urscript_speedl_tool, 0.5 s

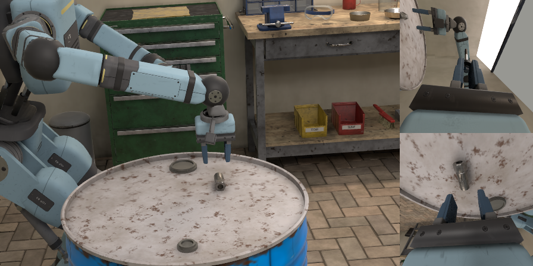R 7 608 1471, -1 100 7, -100 0 -6, 45. L -66 486 1753, 21 -28 -94, -6 -96 28, 14. Camera 1559, -2 35 94, 100 6 0

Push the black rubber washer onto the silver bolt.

speedl(in_tool([0.021, -0.004, 0.021, 0.01, 0.10, 0.02]), a=5) # right
rq_move(134) # right
speedl(in_tool([0.001, 0.001, -0.002, 0.51, 0.00, 0.00]), a=5) # left
rq_move(255) # left
